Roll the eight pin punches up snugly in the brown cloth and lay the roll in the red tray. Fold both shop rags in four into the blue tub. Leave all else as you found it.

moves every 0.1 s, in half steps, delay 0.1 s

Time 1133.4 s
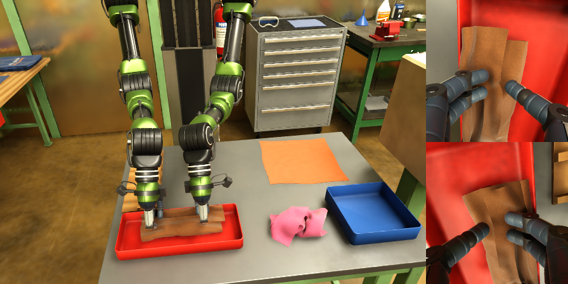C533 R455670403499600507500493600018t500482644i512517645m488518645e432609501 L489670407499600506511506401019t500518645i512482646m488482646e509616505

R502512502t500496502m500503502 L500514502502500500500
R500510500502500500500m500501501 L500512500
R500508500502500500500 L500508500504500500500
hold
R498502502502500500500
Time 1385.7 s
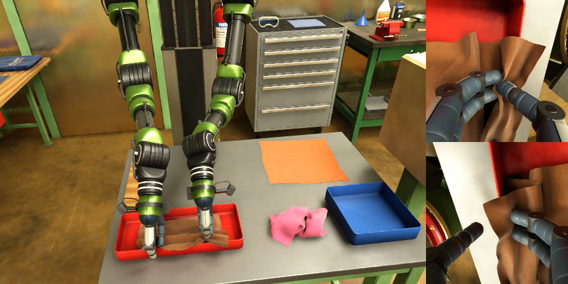C533 R459670380500597474499526597032t500476645i512524647m488525646e436598492 L492669391503594467507467406000t500507645i512496646m488496646e510620510

R499510506t500499500
hold
R499504506
hold
hold
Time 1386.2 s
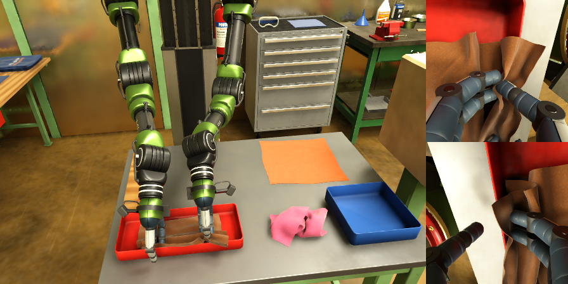C533 R459672380500597474499526597031t500475645i512524647m488524646e436596491 L492669391504594467507467406000t500507645i512496646m488496646e510620510

hold
hold
hold
R499496506
R499494508
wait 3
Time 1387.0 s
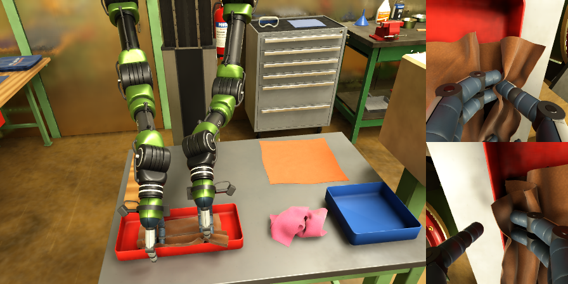C533 R459672380500597474499526597031t500475645i512524647m488524646e436597492 L492669391503594467507467406000t500507645i512496646m488496646e510620510

hold
hold
hold
hold
hold
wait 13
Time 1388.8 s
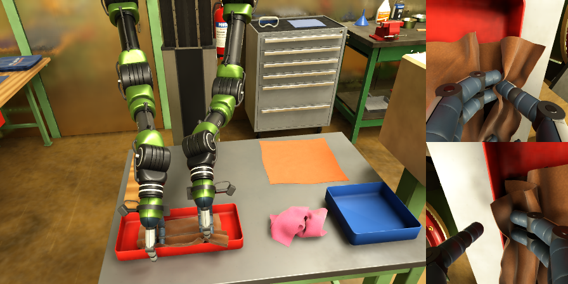C533 R459672380500597474499526597031t500475645i512524647m488524646e436598492 L492669391504594467507467406000t500507645i512496646m488496646e510620510

hold
hold
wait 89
R499496506t500502500i500498500m500499500
R497496508t500508498i500494498m500495499
R497498510t500502500i500498500m500499500
